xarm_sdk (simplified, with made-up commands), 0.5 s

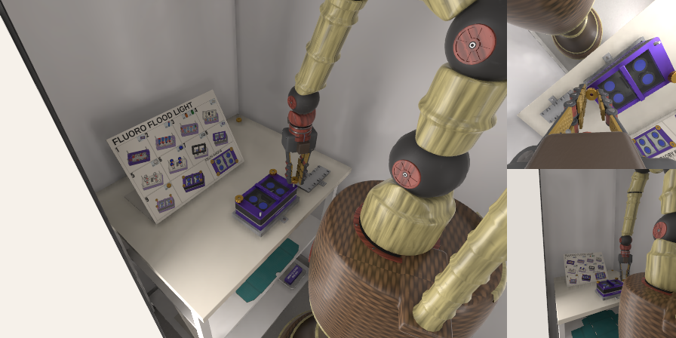R 317 -202 115, -1 0 -100, 82 58 0, 23. Base. Camera 166 514 775, 29 -70 -66, -93 -38 0
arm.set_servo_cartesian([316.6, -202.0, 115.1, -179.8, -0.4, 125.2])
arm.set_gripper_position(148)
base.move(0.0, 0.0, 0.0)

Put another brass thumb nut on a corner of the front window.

arm.set_servo_cartesian([315.6, -201.7, 105.5, -179.7, 0.1, 125.2])
arm.set_gripper_position(87)
